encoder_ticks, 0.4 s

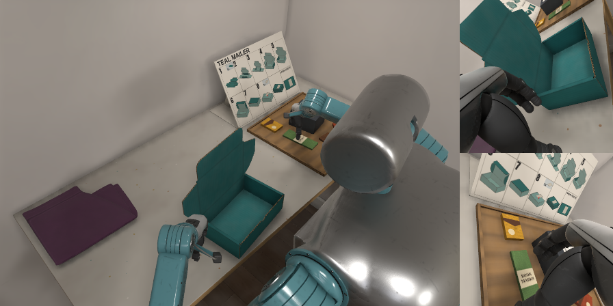R joints 29 53 -19 105 23 -90 63, 503 -450 955, 3 -2 -100, 72 -70 3, 80, tips 16 -1 125, 21 94 126, 4 94 126. L joints 28 48 -29 132 60 -72 -1, 389 153 974, 5 -7 -100, -58 81 -8, 60, tips 15 -9 124, 21 -84 125, 4 -84 125. Torso joints 345. Base. Camera -54 513 1818, 50 -54 -67, -73 -68 0
2381,2648,1834,3246,2311,1022,2770,80,16,-1,125,21,94,126,4,94,126,2366,2596,1719,3549,2732,1224,2042,60,15,-9,124,21,-84,125,4,-84,125,345,0,0,2048

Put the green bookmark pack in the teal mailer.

2573,2523,1803,2932,2141,894,2926,79,16,-1,125,21,94,126,4,94,126,2365,2597,1719,3548,2733,1225,2041,60,15,-9,124,21,-84,125,4,-84,125,345,0,0,2048
